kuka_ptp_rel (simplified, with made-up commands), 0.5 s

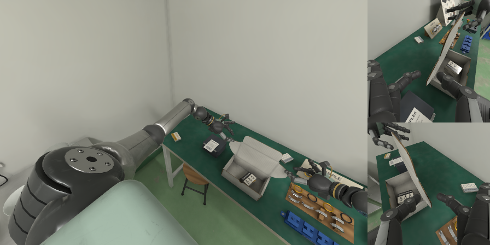R joints 43 30 -37 68 -56 -1 122, 702 -101 1049, 40 73 -55, 88 -48 0, 32, tips 0 -26 145, 23 101 131, 0 24 146, -23 101 131. L joints 45 30 -18 51 -74 -2 103, 706 213 1053, 38 -75 -55, -89 -46 1, 32, tips 0 26 145, 23 -99 132, 0 -24 146, -23 -103 129. Torso joints 922. Base. Camera 119 56 1655, 55 49 -67, 67 -75 0

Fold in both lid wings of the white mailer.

R: PTP_REL {A1 -0.22, A2 -1.38, A3 -0.86, A4 -2.44, A5 1.37, A6 0.38, A7 -1.86}
R: GRIP(25.1)
R: SET_thumb({thumb_x 0.0, thumb_y 4.9, thumb_z -0.3})
R: SET_middle({middle_x 0.0, middle_y -4.3, middle_z -0.1})
L: PTP_REL {A1 -0.15, A2 -0.83, A3 -0.66, A4 -1.47, A5 1.13, A6 0.21, A7 -1.31}
L: GRIP(24.8)
L: SET_thumb({thumb_x 0.0, thumb_y -4.0, thumb_z -0.1})
L: SET_middle({middle_x 0.0, middle_y 5.3, middle_z -0.1})
